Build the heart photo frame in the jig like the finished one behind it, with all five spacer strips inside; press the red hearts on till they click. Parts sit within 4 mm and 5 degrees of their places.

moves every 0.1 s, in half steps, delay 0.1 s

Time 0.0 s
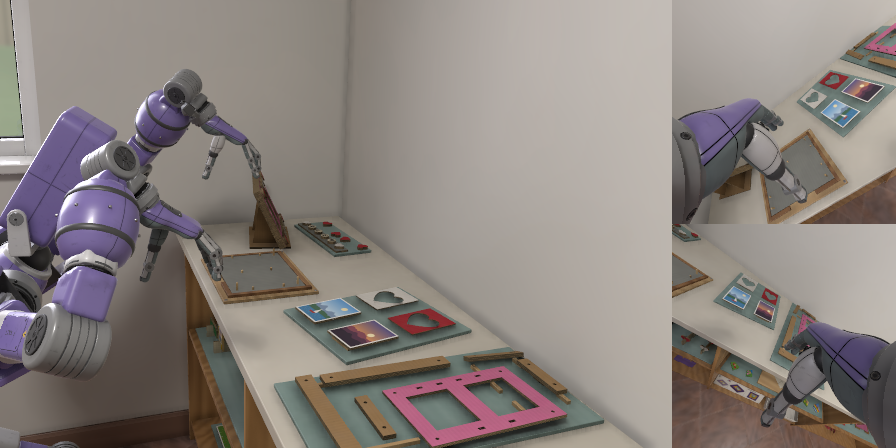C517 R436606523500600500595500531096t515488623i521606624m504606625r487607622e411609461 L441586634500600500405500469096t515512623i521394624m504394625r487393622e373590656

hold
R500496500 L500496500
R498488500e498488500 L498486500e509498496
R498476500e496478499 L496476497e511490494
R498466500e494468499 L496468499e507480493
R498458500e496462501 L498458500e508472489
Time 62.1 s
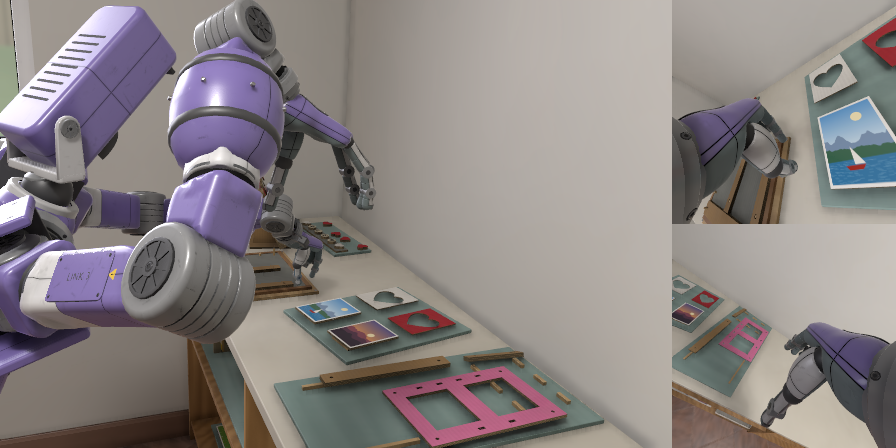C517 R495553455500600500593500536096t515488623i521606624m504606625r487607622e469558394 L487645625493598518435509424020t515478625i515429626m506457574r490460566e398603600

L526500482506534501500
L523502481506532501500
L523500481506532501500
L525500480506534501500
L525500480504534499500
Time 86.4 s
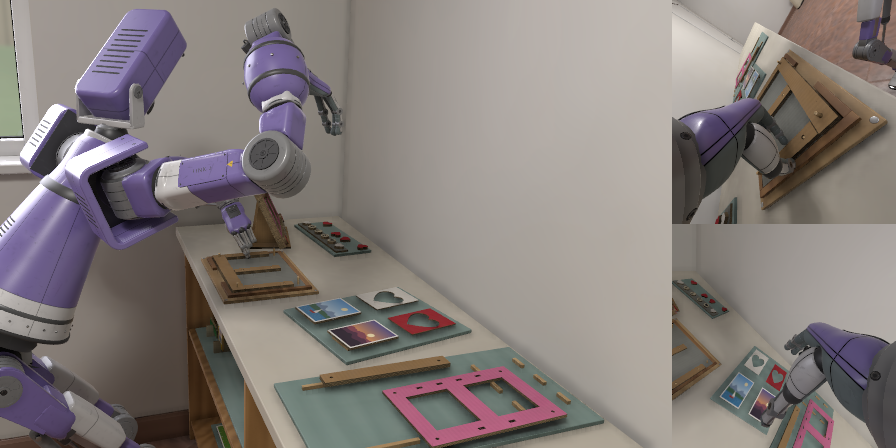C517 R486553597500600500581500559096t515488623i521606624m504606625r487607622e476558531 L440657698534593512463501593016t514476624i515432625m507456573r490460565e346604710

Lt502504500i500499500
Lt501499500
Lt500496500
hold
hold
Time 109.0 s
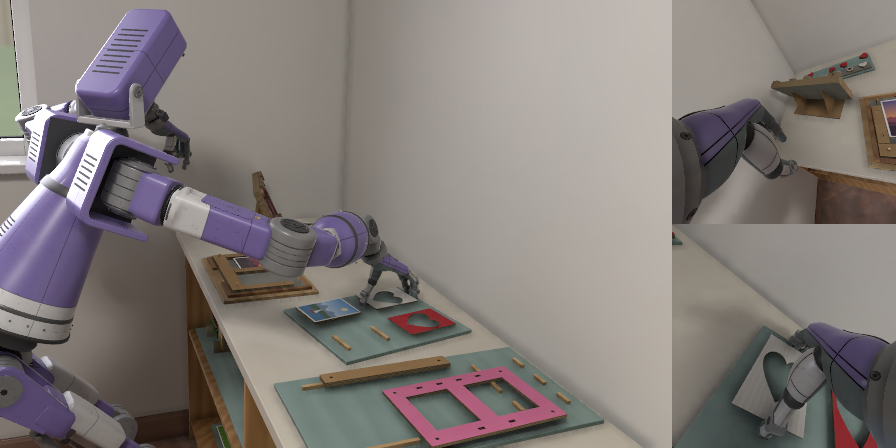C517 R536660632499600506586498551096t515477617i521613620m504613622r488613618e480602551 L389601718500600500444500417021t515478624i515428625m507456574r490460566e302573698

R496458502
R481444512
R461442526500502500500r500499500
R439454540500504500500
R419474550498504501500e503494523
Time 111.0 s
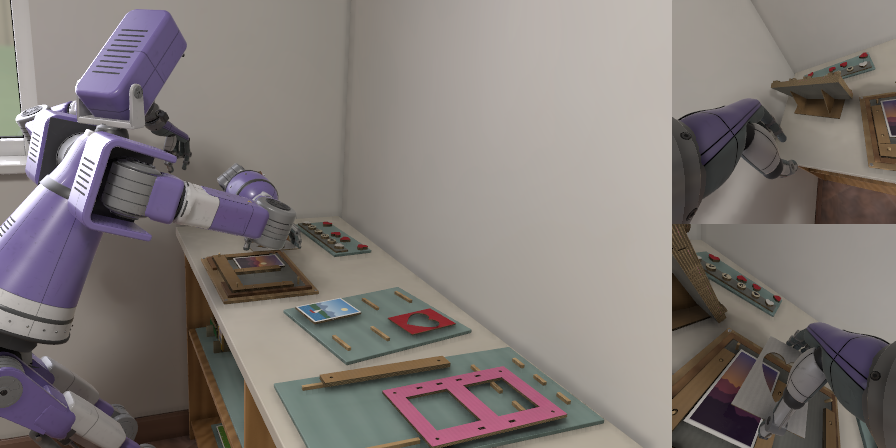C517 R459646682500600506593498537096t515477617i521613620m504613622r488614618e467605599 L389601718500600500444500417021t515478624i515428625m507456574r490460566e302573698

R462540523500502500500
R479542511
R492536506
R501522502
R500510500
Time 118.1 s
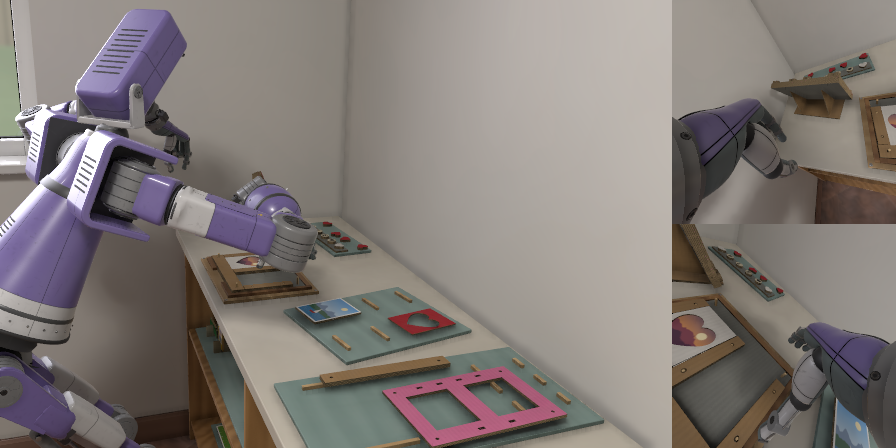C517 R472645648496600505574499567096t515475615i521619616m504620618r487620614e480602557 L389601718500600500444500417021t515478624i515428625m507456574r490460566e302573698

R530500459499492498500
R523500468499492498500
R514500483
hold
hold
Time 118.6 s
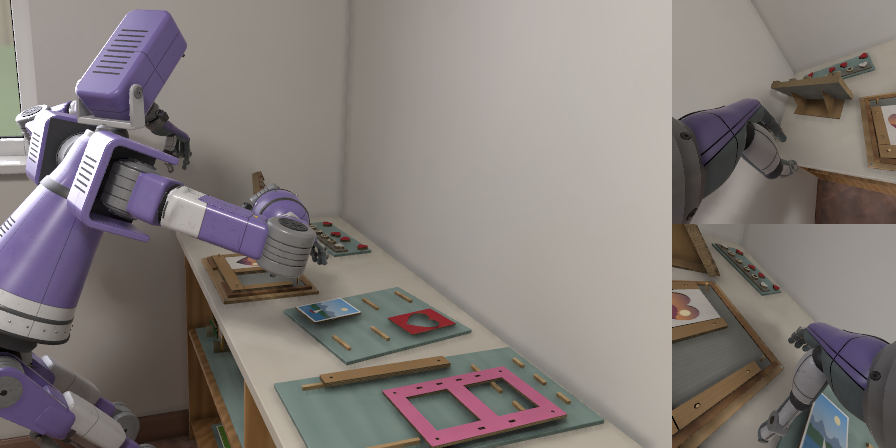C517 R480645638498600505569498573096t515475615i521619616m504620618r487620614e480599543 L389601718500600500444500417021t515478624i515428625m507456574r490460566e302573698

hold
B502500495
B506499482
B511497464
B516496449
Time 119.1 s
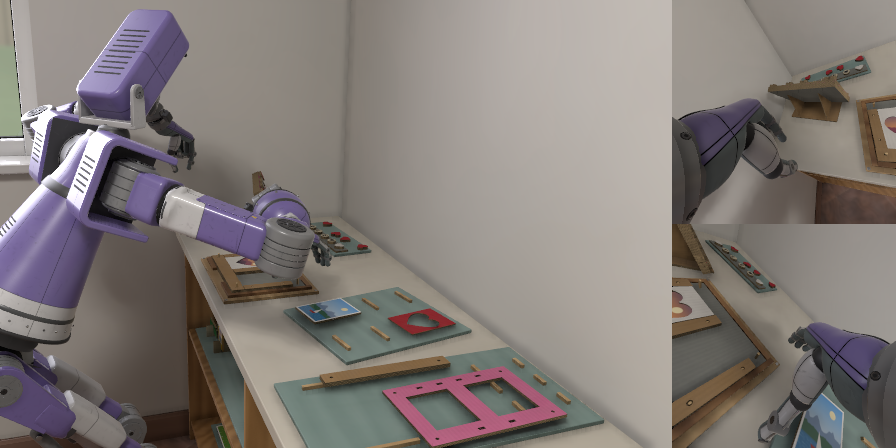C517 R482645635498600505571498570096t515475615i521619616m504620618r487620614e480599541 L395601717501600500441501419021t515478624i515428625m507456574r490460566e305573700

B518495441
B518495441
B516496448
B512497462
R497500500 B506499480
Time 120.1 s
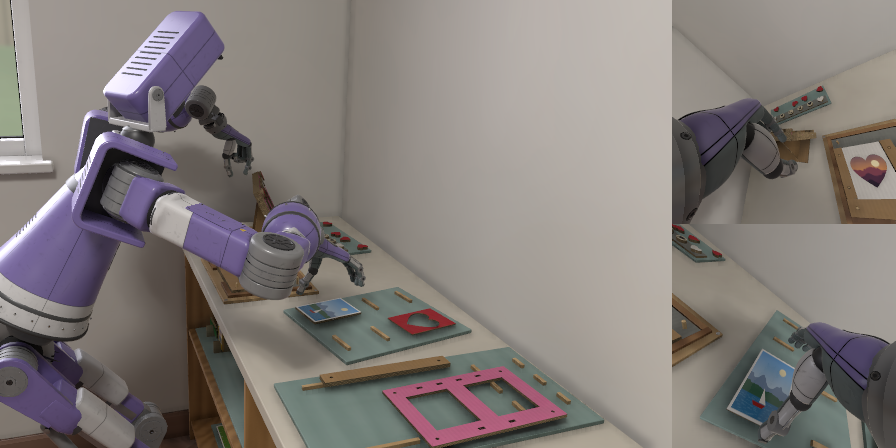C517 R500645609499600505585498552096t515475615i521619616m504620618r487620614e476599518 L433601710500600500425500434021t515478624i515428625m507456574r490460566e344573714

hold
R500504500
R502522499t500497498i500503497m500503497r500503498
R502542499
R502550499i500502498m500502498
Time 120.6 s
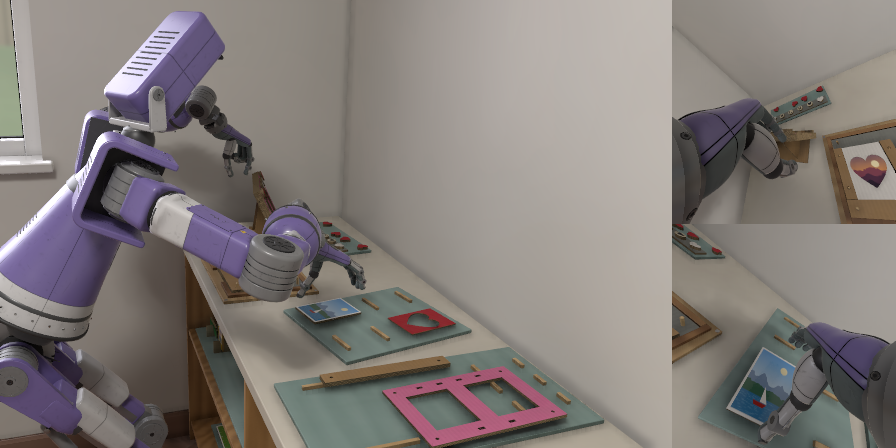C517 R501648609499600505585498552096t515473614i521620615m504621616r487622613e476600518 L434601710500600500424500434021t515478624i515428625m507456574r490460566e344573714

R500548500
R500540500
R500530500
R502516499500502500500
hold
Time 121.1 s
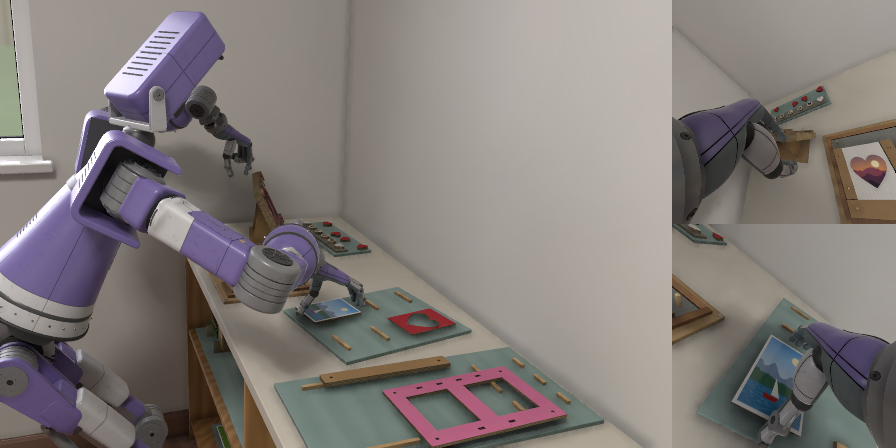C517 R501659609499600505585498552096t515472614i521622614m504622615r487623612e474606518 L434601710500600500424500434021t515478624i515428625m507456574r490460566e344573714

R500500500500500500500
hold
Rt500503502i500499501m500498502r500496503
Rt500505504i500497503m500495504r500494504
Ri500496503r500494504
Ri500495504m500495504r500494504
Rt500501500i500495503m500495503r500495503
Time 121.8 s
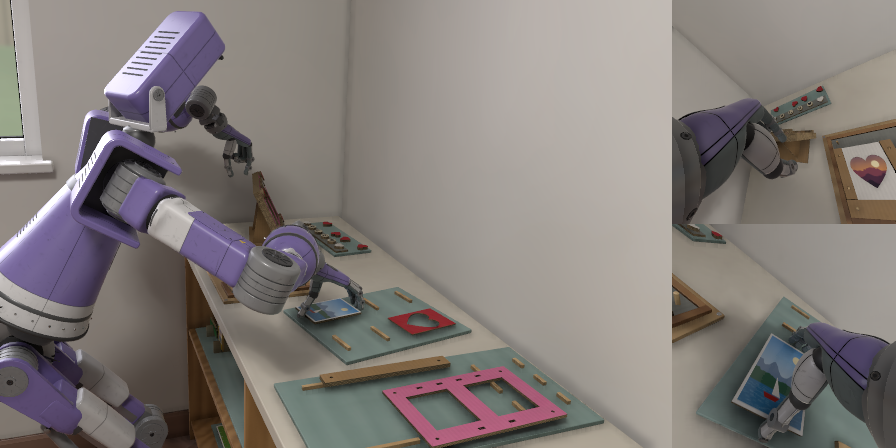C517 R501659609499600505586498552096t515476617i521619616m504618618r487617615e474606518 L434601710500600500424500434021t515478624i515428625m507456574r490460566e344573714

Rt500502500i500495503m500494503r500494503
Rt500502501i500495503m500494503r500499500
Rt500498499i500496503m500499500
Rt500501501i501500500r500499500
Rt500503501i500500499r500501500
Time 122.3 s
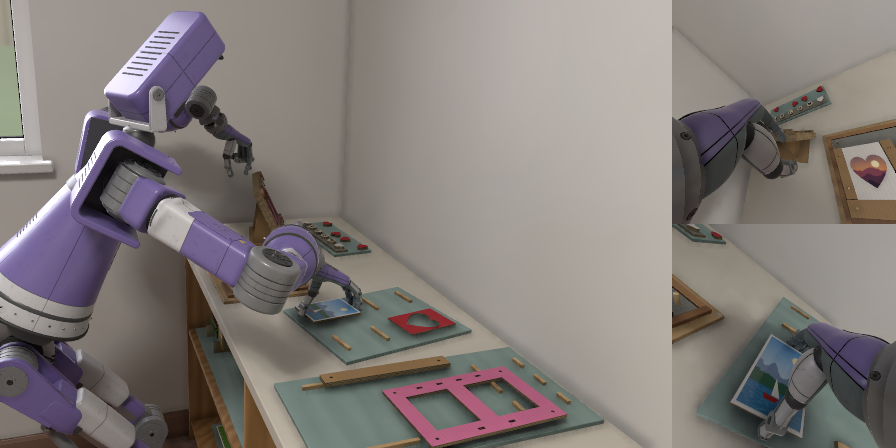C517 R501659609499600505586498552096t515476617i521613620m504613622r487613618e474606518 L434601710500600500424500434021t515478624i515428625m507456574r490460566e344573714

Ri500501499m500499500r500501500
hold
Ri500499501m500498501r500499500
Ri500498501
Rt499501500
R500496500
R500480500
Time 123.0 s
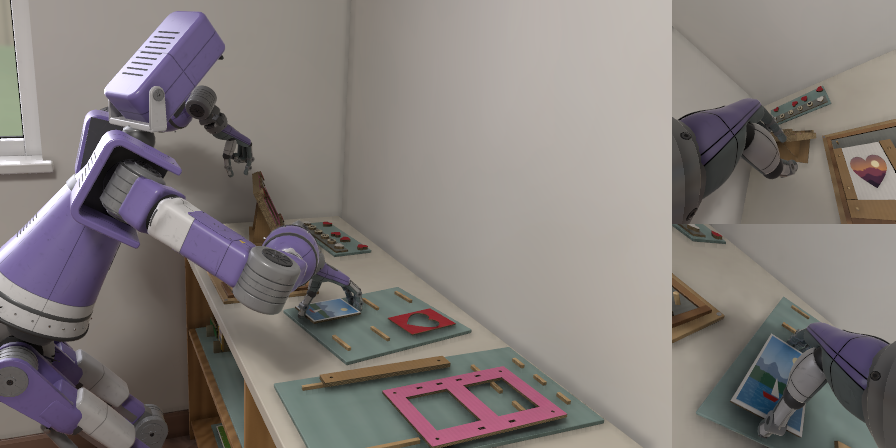C517 R501659609499600505586498552096t516478617i521614620m504614621r487614617e474606518 L434601710500600500424500434021t515478624i515428625m507456574r490460566e344573714

R500460503
R487448516500502500500e515478516
R473444534500504500500e522482534
R457456555500506500500e526498561
R442472572500506500500e526512584
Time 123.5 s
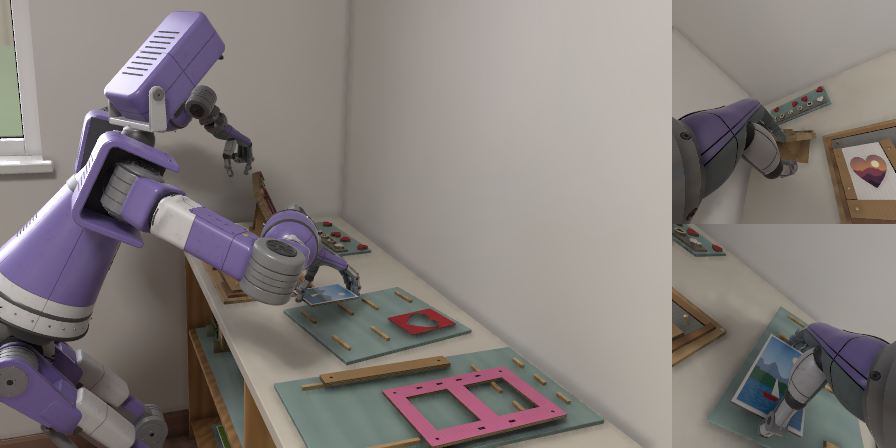C517 R498649613499600505586498550096t515478617i521614620m504614621r487614617e477602521 L434601710500600500425500434021t515478624i515428625m507456574r490460566e344573714

R437490578500508500500e521518598
R437496578500508500500
R435500579498508501500
R434500581498508501500
R435500582500508500500e487514612
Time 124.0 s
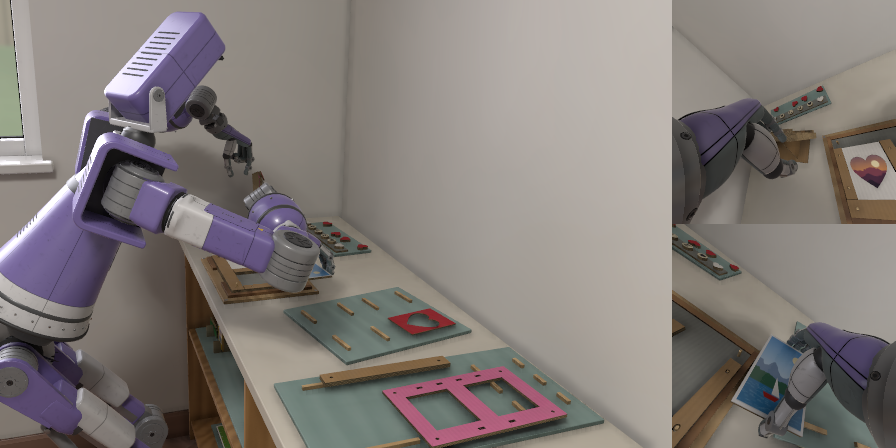C517 R482645633499600505590498544096t515478617i521614620m504614621r487614617e481607547 L434601710500600500425500434021t515478624i515428625m507456574r490460566e345574714

R437502578502508499500e480510607
R442506572502506499500e475510594
R448512564500506500500e470512582
R462526548
R474538531500502500500
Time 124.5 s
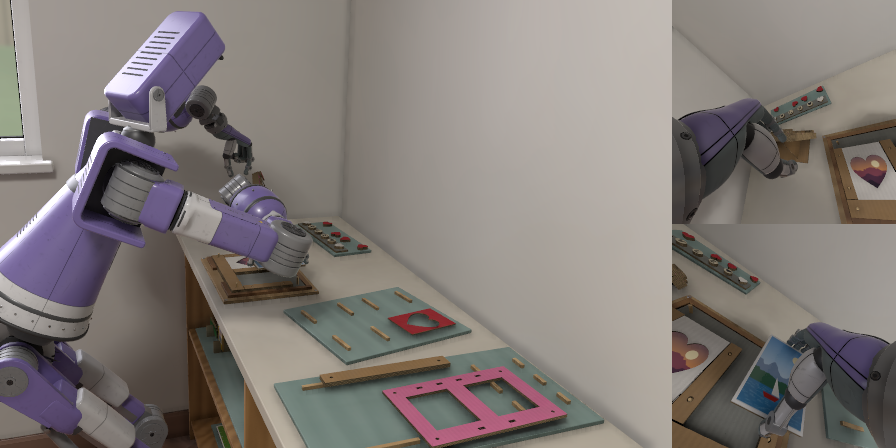C517 R465646654500600505593498537096t515478617i521614620m504614621r487614617e476610575 L434601710500600500425500434021t515478624i515428625m507456574r490460566e345574714

R487540516
R497534505
R498520501
R500510500500502500500
hold
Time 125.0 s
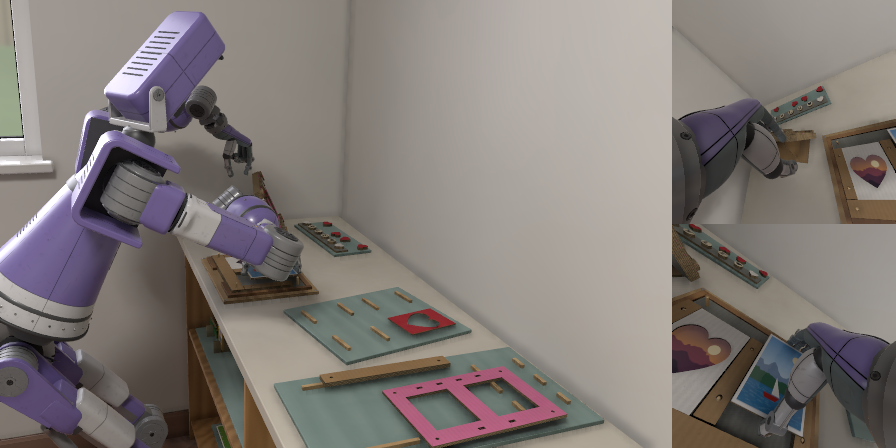C517 R462655658500600505593498536096t515478617i521614620m504614621r487614617e472615579 L434601710500600500424500434021t515478624i515428625m507456574r490460566e344574714

hold
hold
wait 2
R499502498503498500500
R496504498504498499500
R497508500
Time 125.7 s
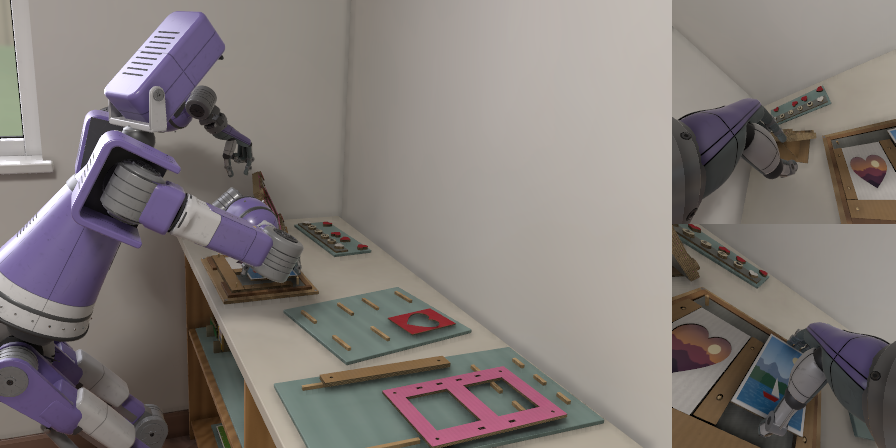C517 R462656658500600506593497536096t515478617i521614620m504614621r487614617e472615579 L434601710500600500424500434021t515478624i515428625m507456574r490460566e344574714

R500510500
R500510500
R500510500
hold
hold
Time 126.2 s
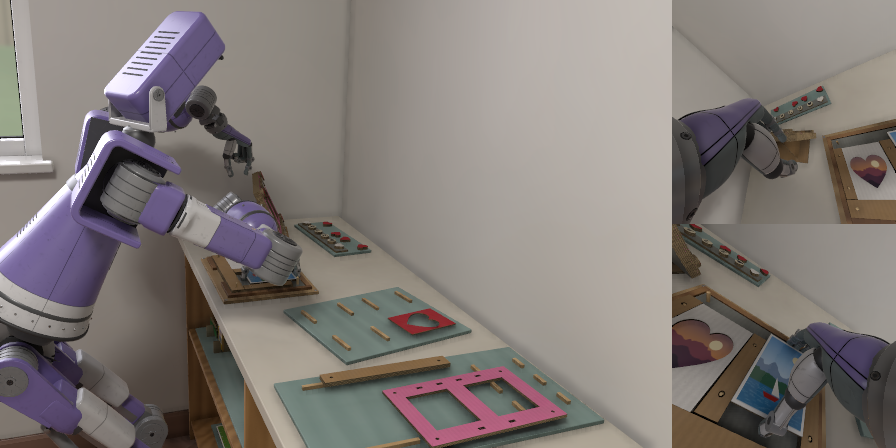C517 R462658658501600507593497536096t515478617i521614620m504614621r487614617e471617578 L434601710500600500424500434021t515478624i515428625m507456574r490460566e344574714

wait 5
Ri500499500m500499500
Rt501500500i500500501m500500501
Rt500499499i500501499m500501499r500501499
Rt500498499i500501499m500502499r500502499
Rt499497499i500503498m500502498r500503498
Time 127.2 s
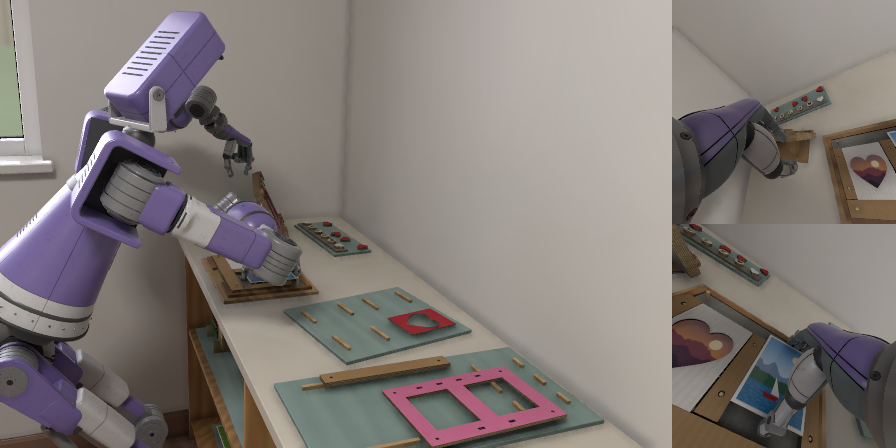C517 R462658658501600507593497536096t516477617i521615620m504615621r487614617e471617578 L434601710500600500424500434021t515478624i515428625m507456574r490460566e344574714

Rt500497498i500504497m500504497r500504497
Rt500498498i500504496m500505496r500505497
Ri500503498m500503497
Ri500501499
hold
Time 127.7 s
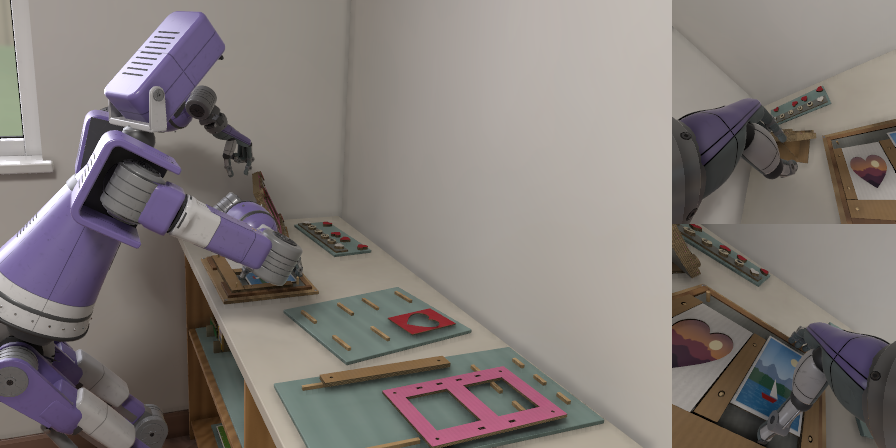C517 R462658658501600507593497536096t516474615i521620615m504620616r487621613e471617578 L434601710500600500424500434021t515478624i515428625m507456574r490460566e344574714

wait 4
R500480500t499501501r500499500e507486502
R503458498e514476502
R520446487500498500500t500501501
R543446474500496500500
R566460458500496500500
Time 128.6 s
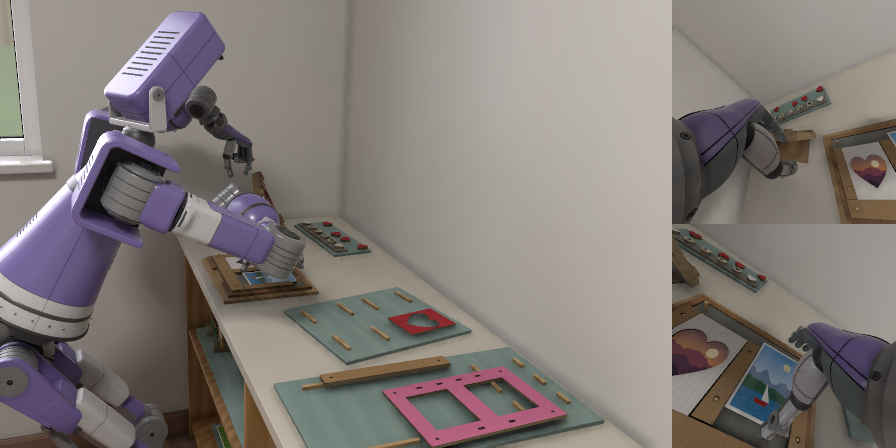C517 R463651657501600507593497537096t515475616i521619615m504620616r487620613e474613577 L434602710500600500424500434021t515478624i515428625m507456574r490460566e344574714

R582478448500496500500
R587492446500496500500e527478415
R592498445500496500500e521476414
R591500444498496501500e514480418
R591500444498496501500e508482423
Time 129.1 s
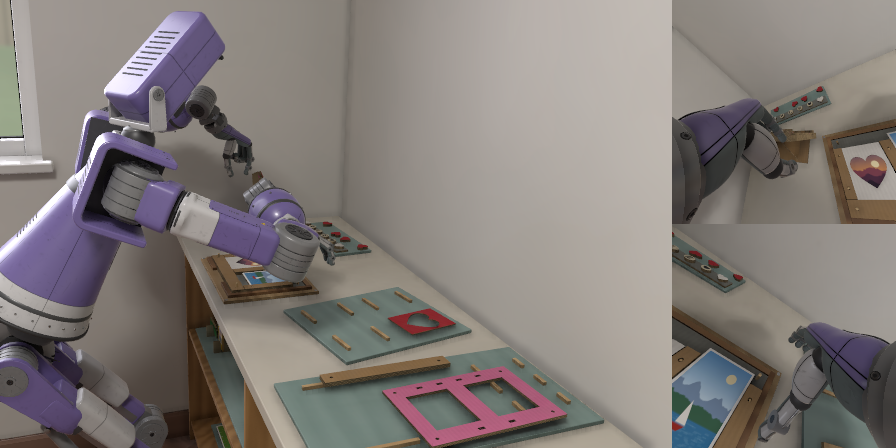C517 R485645644500600507591497541096t515475616i521619615m504620616r487620613e481607557 L434601710500600500424500434021t515478624i515428625m507456574r490460566e344573714

R591500444500496500500e504482428
R591500444500494500500e501484433
R589500445500494500500e497484441
R591500444500496500500e496482447
R589500445500496500500e495484455
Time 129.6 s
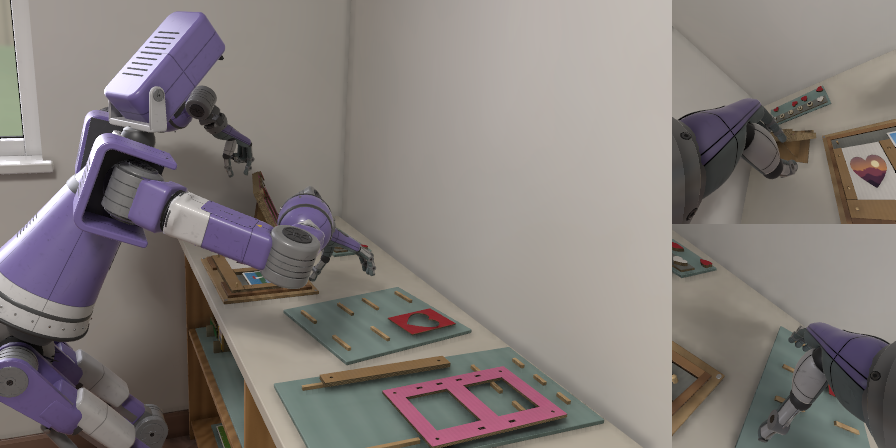C517 R509645628499600506589498545096t515475616i521619615m504620616r487620613e482602538 L434601710500600500424500434021t515478624i515428625m507456574r490460566e344573714

R591500444499496498500e495486461
R591500444499496498500e495486471
R589500445500496500500e497488480
R586500447500496500500e500488487
R578500451500496500500
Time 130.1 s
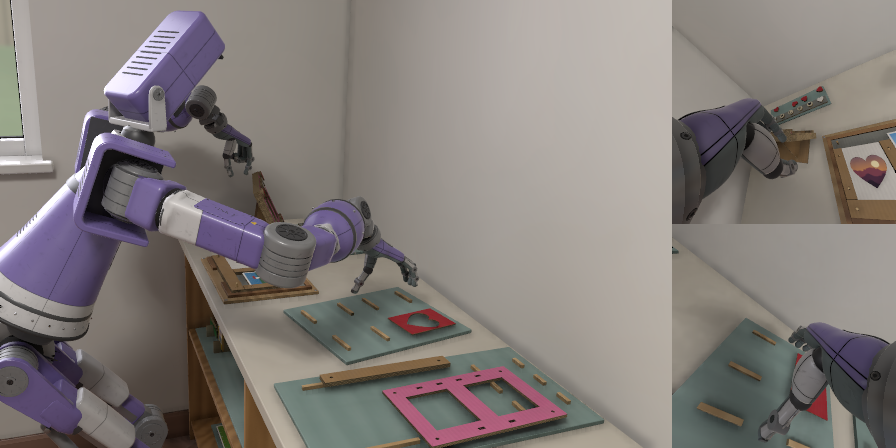C517 R534645612499600506587498549096t515475616i521619615m504620616r487620613e481598529 L434601710500600500424500434021t515478624i515428625m507456574r490460566e344573714

R566500458
R558500464500498497500
R543500474
R534500478
R521500488
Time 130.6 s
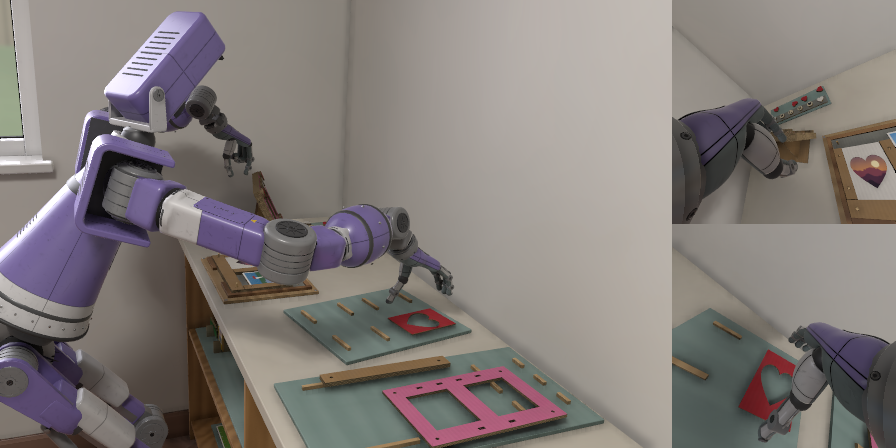C517 R551645601499600506586498551096t515475616i521619615m504620616r487620613e481596529 L434601710500600500425500434021t515478624i515428625m507456574r490460566e344574714

R509500495500498500500
hold
R500500500
hold
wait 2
R498522501t500503502i500498501m500499501
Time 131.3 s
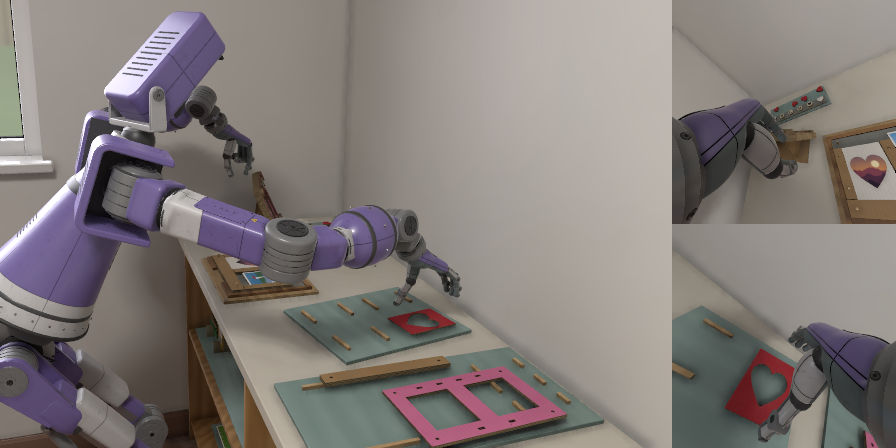C517 R554645599499600506585498552096t515475616i521619615m504620616r487620613e482596530 L434601710500600500424500434021t515478624i515428625m507456574r490460566e344574714

R500546503t500507503i500496502m500498501
R501556502t500509504i500495502m500497501
R501550502t500496498i500501500m500500501
R500542500m500501500
R500530500e499506506
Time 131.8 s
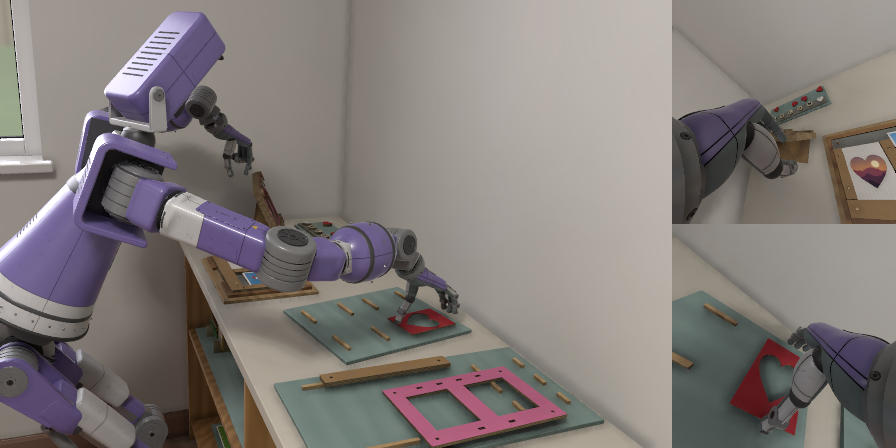C517 R554657600499600506585498552096t515479618i521617617m504619618r487620613e481601532 L434601710500600500424500434021t515478624i515428625m507456574r490460566e344574714

R500516500
hold
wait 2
Rt500504502i500495503m500495503r500496503
Rt500505503
Ri500495503m500496503r500496503
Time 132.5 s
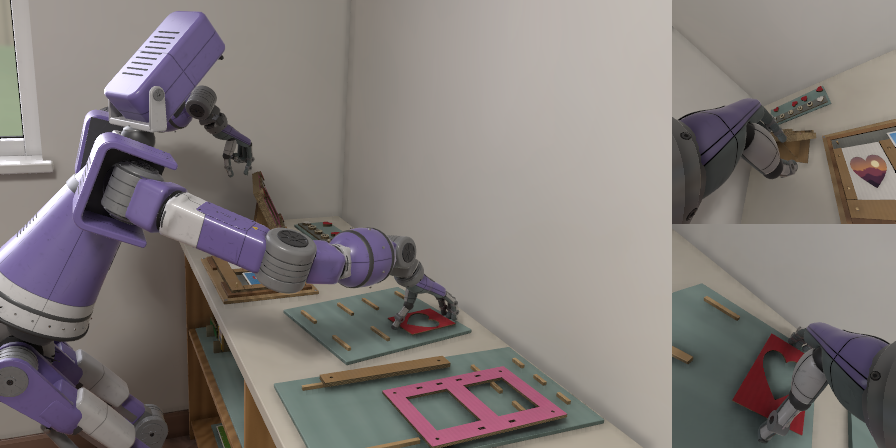C517 R554660600499600506585498552096t515475616i521617617m504618618r487619614e481602532 L434601710500600500424500434021t515478624i515428625m507456574r490460566e344573714

Ri500498501m500496503r500495503
Rt500498498i500501499m500495503r500495503
Rt500500499i500499500m500500499r500495503
Rt500502500r501500500
Rt500503502i500499501m500501499r501500500
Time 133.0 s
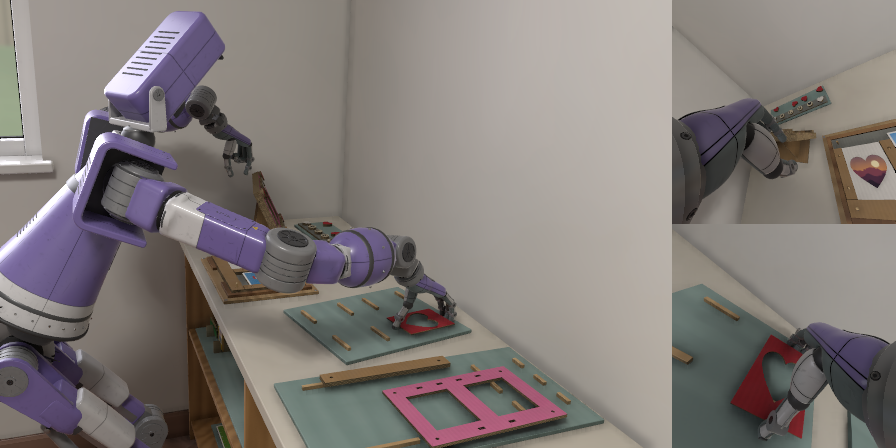C517 R554660600499600506585498552096t515476616i521614619m504613622r487612619e481602532 L434601710500600500424500434021t515478624i515428625m507456574r490460566e344573714

Rt499501501r500498501
Rr500498501
Rr500497501
R500490500t500501500
R500470500
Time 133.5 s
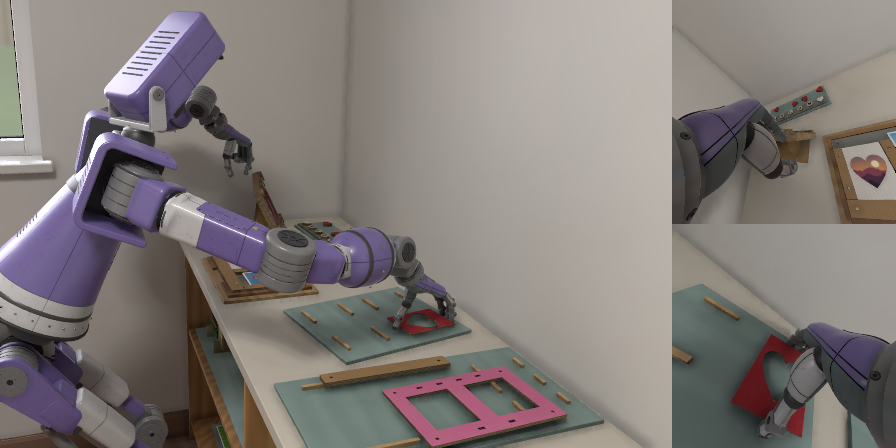C517 R554660600499600506585498552096t515477617i521614619m504614621r487613619e481602532 L434601710500600500424500434021t515478624i515428625m507456574r490460566e344573714

R492450506500502500500
R474442515t499500500
R452446530500502500500
R429466543500504500500
R419482552500504500500
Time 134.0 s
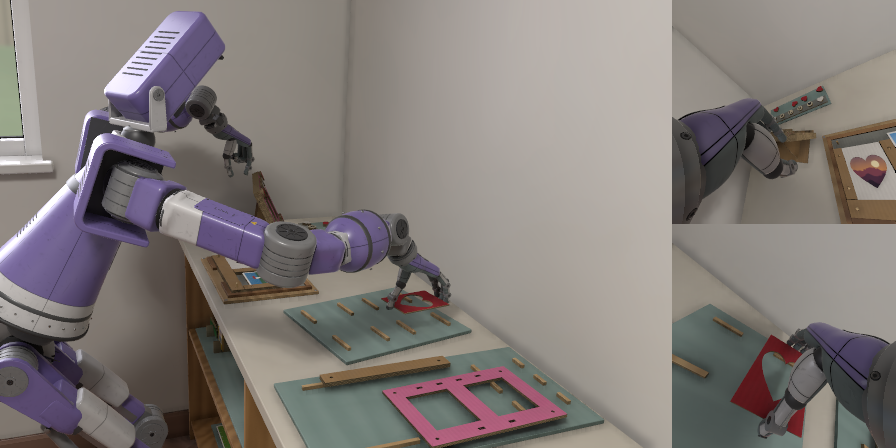C517 R548648603499600506586498551096t516477617i521614619m504614621r487613619e481598529 L434601710500600500424500434021t515478624i515428625m507456574r490460566e344573714

R413492554498504501500e502500506
R413498554500504503500e504502515
R412500557501504502500e503512523
R409502556500504500500e504514530
R411502555498506501500e505512539
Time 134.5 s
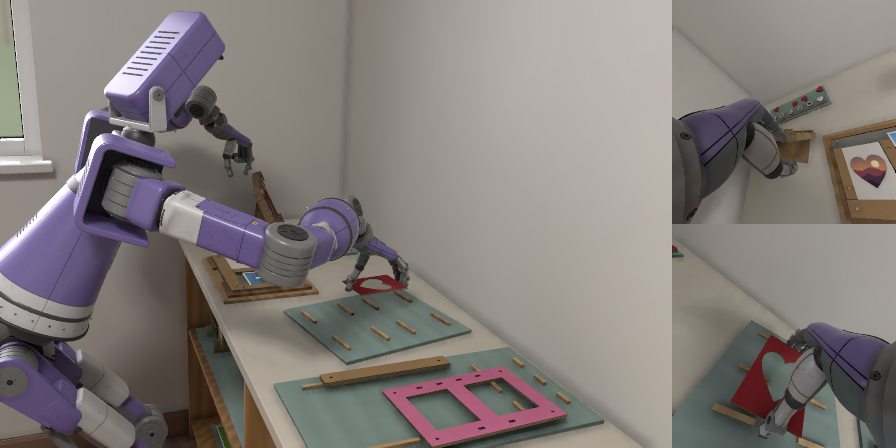C517 R525645618500600506588498547096t516477617i521614619m504614621r487613619e481599531 L434601710500600500424500434021t515478624i515428625m507456574r490460566e344573714

R414500555e506514546
R414500555500504500500e504516550
R413500554500506500500e502516557
R411500555e499516567
R411500555500504500500e496516572
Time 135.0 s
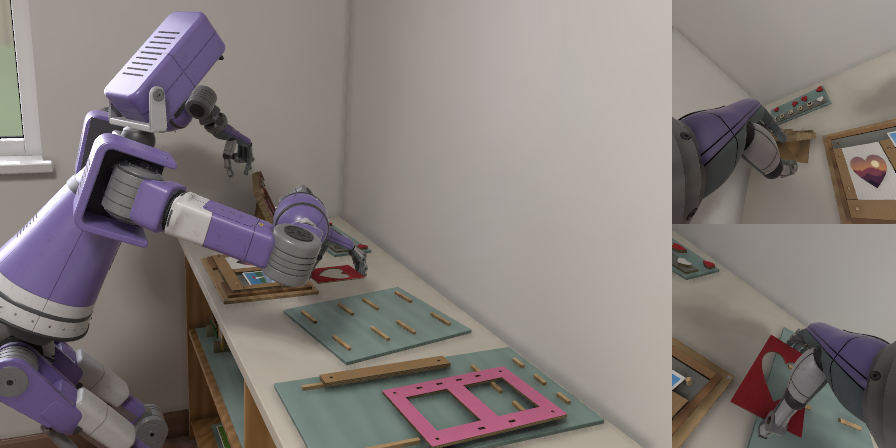C517 R501645634500600506591498542096t516477617i521614619m504614621r487613619e482603544 L434601710500600500425500434021t515478624i515428625m507456574r490460566e344574714

R411500555500504500500e492516577
R411500555500504500500e488516581
R414502555498504501500e482514583
R415504554498504501500e476514583
R423506548500504500500e473514575
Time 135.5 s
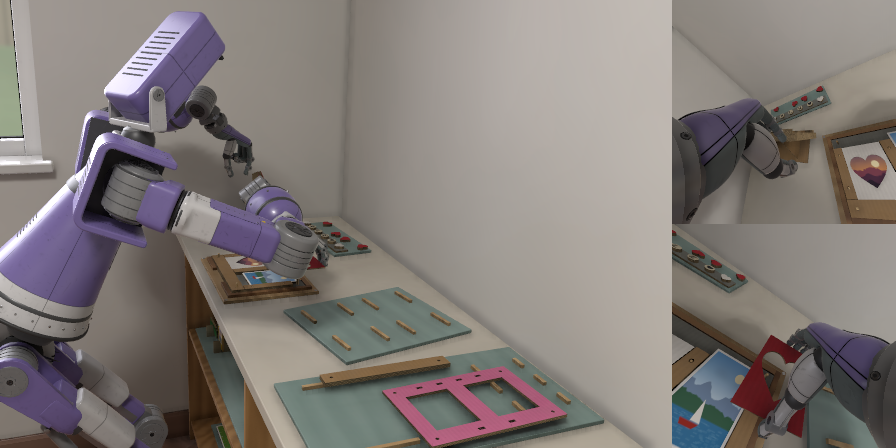C517 R477645649500600506592498539096t516477617i521614619m504614621r487613619e480607565 L434601710500600500425500434021t515478624i515428625m507456574r490460566e345573714

R437518537e473516557
R454532529500502500500
R475540517
R489538506
R496530501
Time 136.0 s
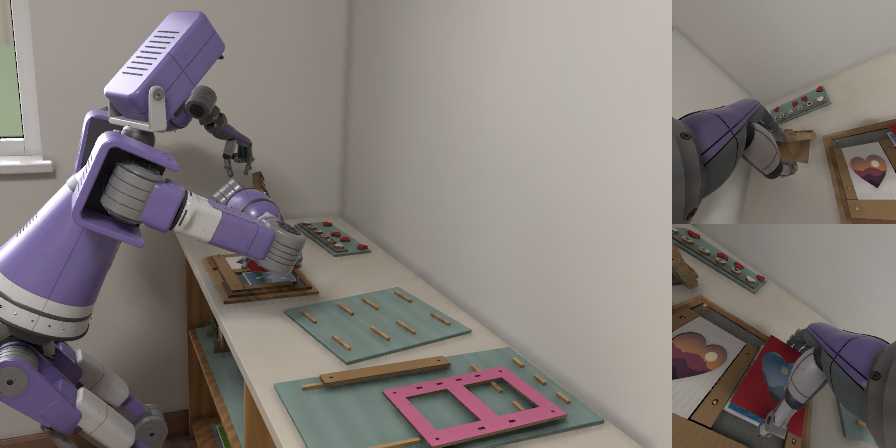C517 R462651658501600506593498536096t516477617i521614619m504614621r487613619e473612580 L434601710500600500424500434021t515478624i515428625m507456574r490460566e344573714

R500516500
hold
hold
hold
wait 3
R500502500503500500500
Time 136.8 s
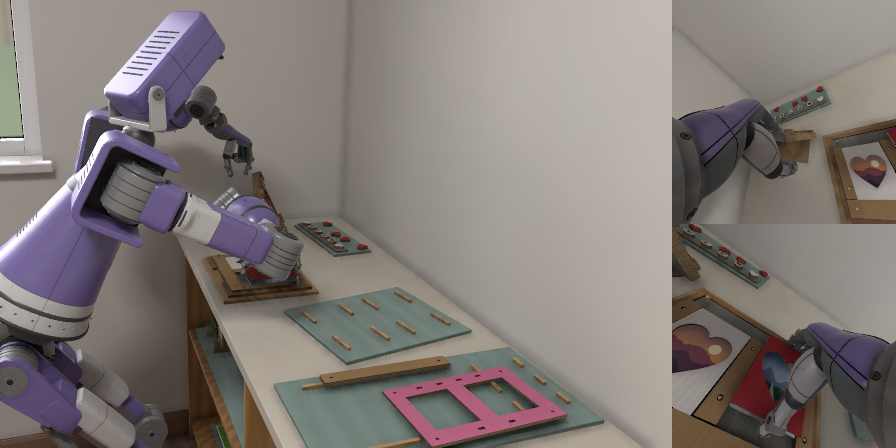C517 R462655659500600506593498536096t516477617i521614619m504614621r487613619e472614579 L434601710500600500424500434021t515478624i515428625m507456574r490460566e344573714

R499504498504500499500
R499508498
R499510498
R500510500
R500510500
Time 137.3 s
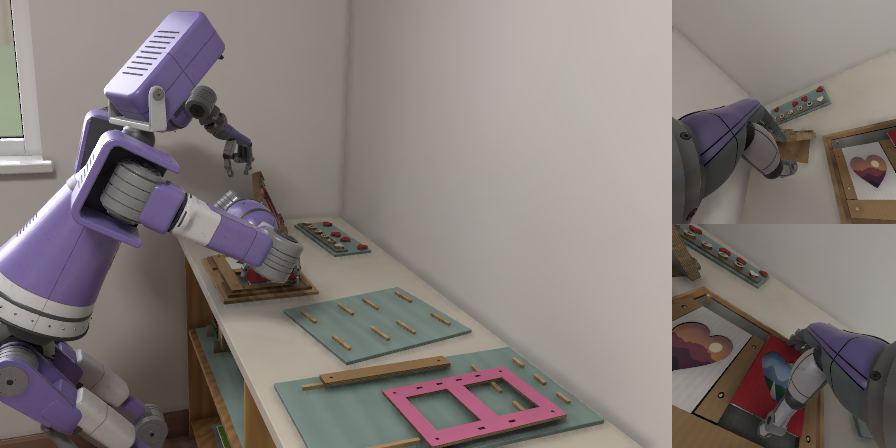C517 R461657658501600508593497536096t516477617i521614619m504614621r487613619e472615578 L434601710500600500424500434021t515478624i515428625m507456574r490460566e344573714

hold
R500502500
hold
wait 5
R502500499
hold
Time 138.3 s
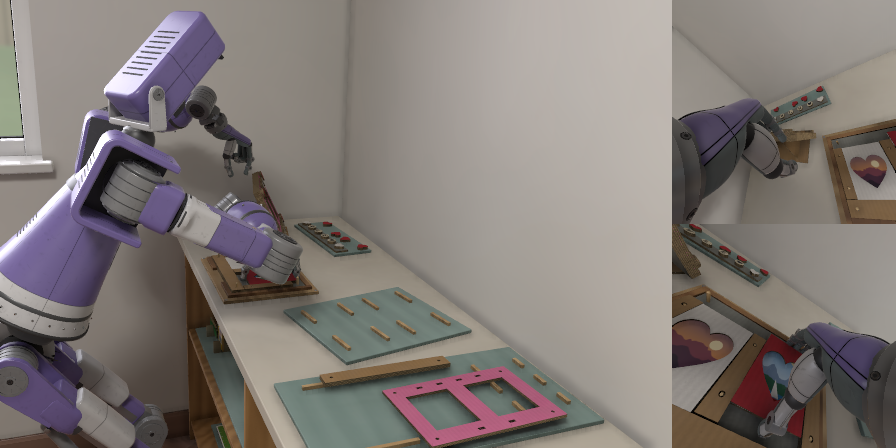C517 R461658658501600508593497536096t516477617i521614619m504614621r487613619e472616578 L434601710500600500424500434021t515478624i515428625m507456574r490460566e344573714

hold
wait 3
Rr500499500
Rr500500501
Rt498499499i500501499m500501499r500501499
Rt502498499i500502499m500502499r500502499
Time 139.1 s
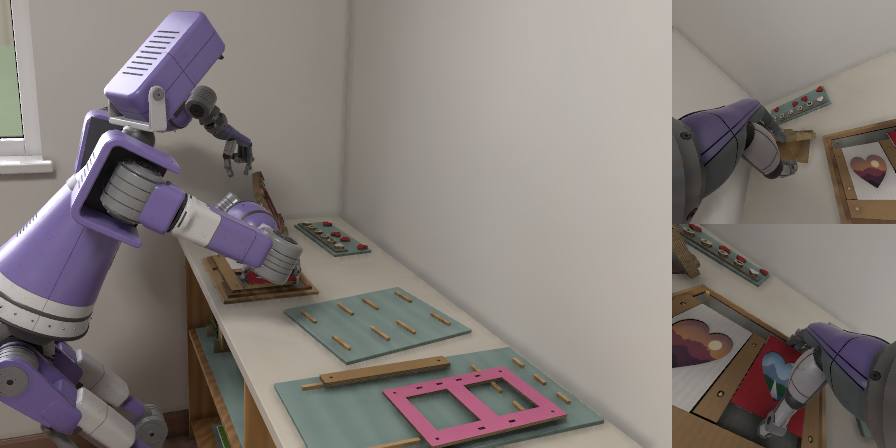C517 R462658658501600508593497536096t515477617i521614619m504614621r487614619e472616578 L434601710500600500424500434021t515478624i515428625m507456574r490460566e344573714

Rt500497498i500503498m500503498r500502498
Ri500503498m500503498r500503498
Rt499499499i500503498m500503498r500505496
hold
hold
